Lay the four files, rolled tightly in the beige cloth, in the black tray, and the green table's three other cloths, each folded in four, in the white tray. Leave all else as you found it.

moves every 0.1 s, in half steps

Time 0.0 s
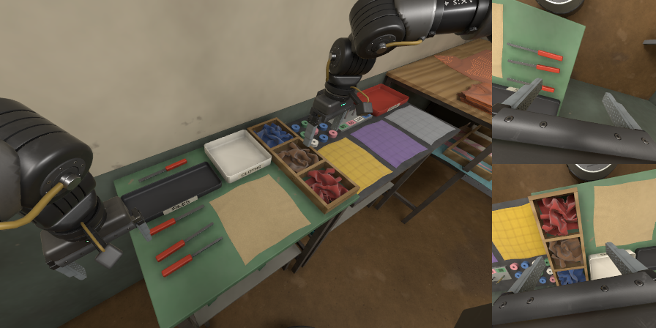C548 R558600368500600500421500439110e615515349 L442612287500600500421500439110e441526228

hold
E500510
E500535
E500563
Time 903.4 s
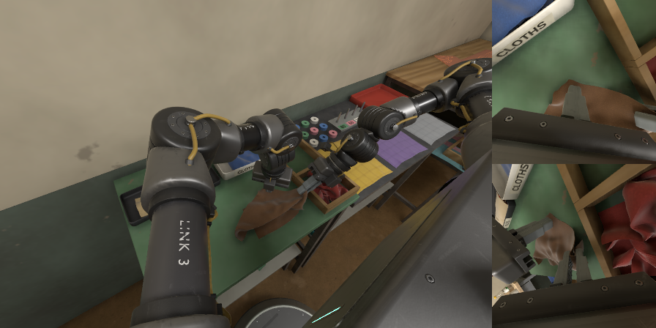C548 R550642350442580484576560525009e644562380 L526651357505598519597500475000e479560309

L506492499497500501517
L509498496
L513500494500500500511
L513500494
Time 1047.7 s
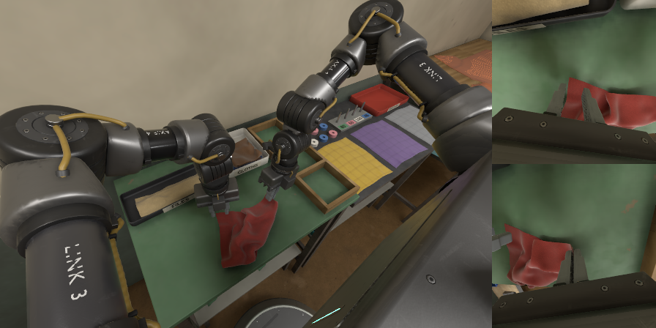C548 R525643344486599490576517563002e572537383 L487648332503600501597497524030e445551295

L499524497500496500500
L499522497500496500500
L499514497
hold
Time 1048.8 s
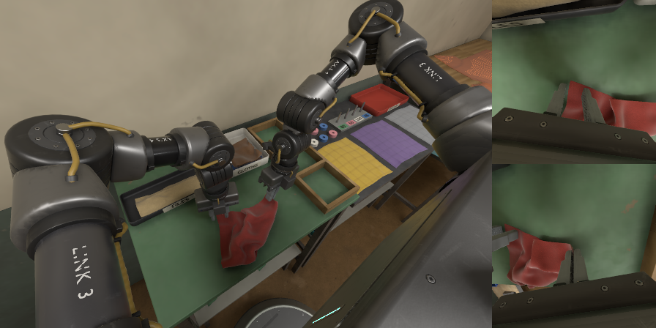C548 R525643344486599490576517563002e572537383 L487652332503600501596497526030e445555295

L501506498
L500506500
L500506500
hold
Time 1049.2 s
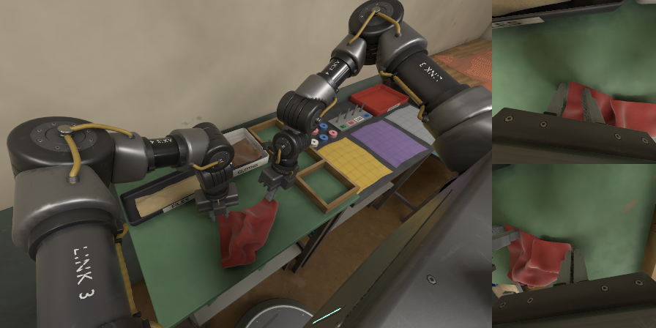C548 R525643344486599490576517563002e572537383 L487653332503600501596497526030e445555295

hold
hold
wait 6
L500506500501500498500
hold
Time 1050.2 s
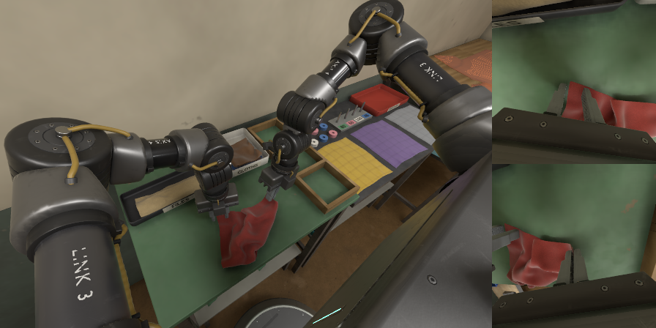C548 R525643344486599490576517563002e572537383 L487653332503600502596496526030e444555295

hold
hold
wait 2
L500506500498500499497
L503504499
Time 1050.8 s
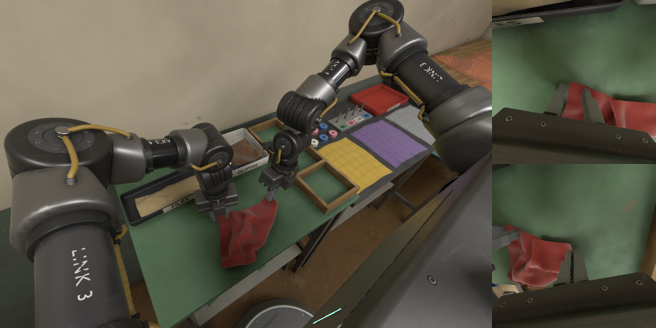C548 R525643343486599490576517563002e572537383 L487653332503600501596496526030e444555295

L503504499500500500493
L504504500
L503506499500500500496
L504506500
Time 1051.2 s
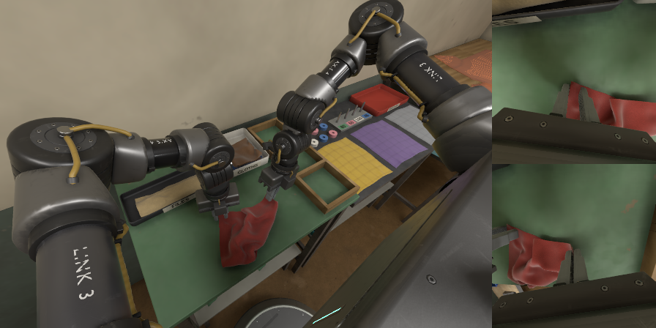C548 R525643344486599490576517563002e572537383 L488653332504600501596496526019e445556295

L503506499500500500497
L504506500
L503504499499500502496
L504506500
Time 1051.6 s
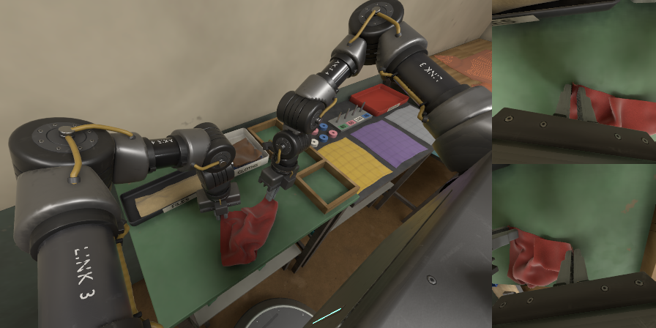C548 R525643344486599490576517563002e572537383 L488653332503600501596496526012e445556295

L503506499500500500497
L504506500
L503504499498500499495
L504504500
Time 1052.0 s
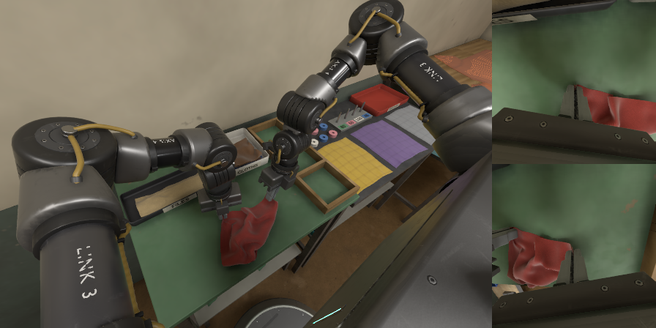C548 R525643344486599490576517563002e572537383 L489653332504600501596496526003e446556296

L503506499
L504506500
hold
L504504500
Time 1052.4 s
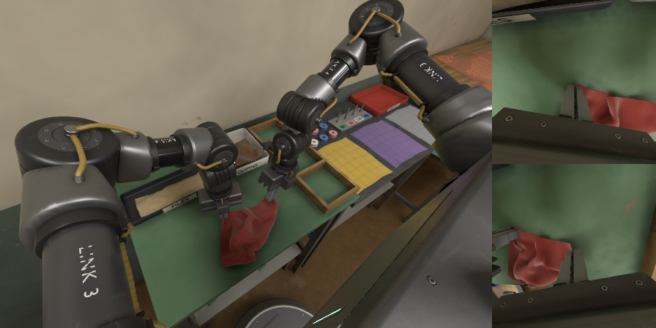C548 R525643343486599490576517563002e572537383 L489653332504600501596496527003e446556296

hold
L503506499
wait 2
R499500502500502500500 L501498498500498500500
R497498501 L499492497501496498500
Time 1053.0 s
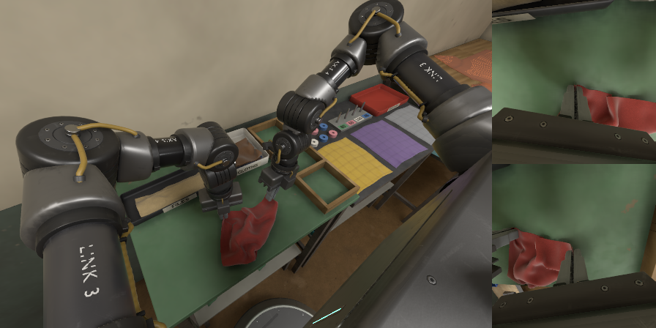C548 R525643344486599490576517562002e572537383 L490653332503600501596496527002e446556296

R496496502501504498500 L495480497504494498500
R494494501501506498500 L492470495504492498500
R493492503501506498500 L490464494504490498500
R492488505501504498500 L488464492504490498500
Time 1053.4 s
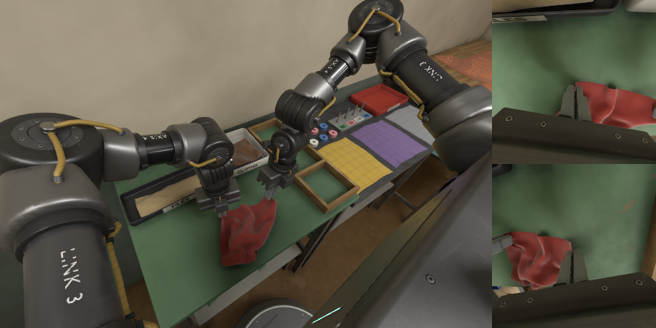C548 R524642344487599491579516560002e571536382 L488647331505600504594494532002e442552293

R490482505503506499500 L484462495505490496500
R484476506506506502500 L479460496507488497500
R479468508508506505500 L474456496507486497500
R477460509508508505500 L472456496507486497500
